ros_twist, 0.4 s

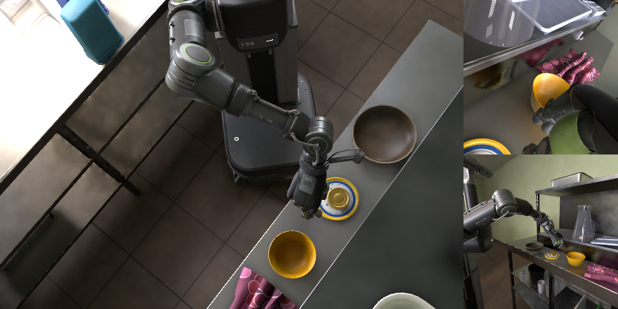R 554 87 107, 4 20 -98, 83 -55 -8, 28, tips 16 27 114, 25 71 114, 7 71 114, -12 46 63, -26 44 58. Camera 828 -2 1345, -33 -8 -94, 11 99 -12

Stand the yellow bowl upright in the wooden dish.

twist: {linear: {x: 0.030, y: -0.078, z: 0.025}, angular: {x: -0.32, y: -0.43, z: 0.50}}
gripper: {position: 0.024}
thumb: {thumb_x: 0.000, thumb_y: 0.003, thumb_z: 0.000}
index: {index_x: 0.000, index_y: 0.003, index_z: 0.000}
middle: {middle_x: 0.000, middle_y: -0.003, middle_z: 0.000}
ring: {ring_x: 0.000, ring_y: 0.000, ring_z: 0.000}
little: {little_x: 0.000, little_y: 0.000, little_z: 0.000}
